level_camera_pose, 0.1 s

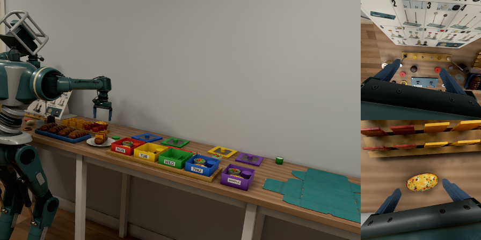R -506 525 2097, -1 100 0, -97 -1 25, 106. L -1076 306 2279, 0 100 0, 82 0 -57, 102. Base. Camera 585, 2 23 97, 100 -10 0
R373631774499600500403499525106 L231577820500600500582500443102 B500500500

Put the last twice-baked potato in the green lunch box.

R373636775499600500403499526106 L231576820
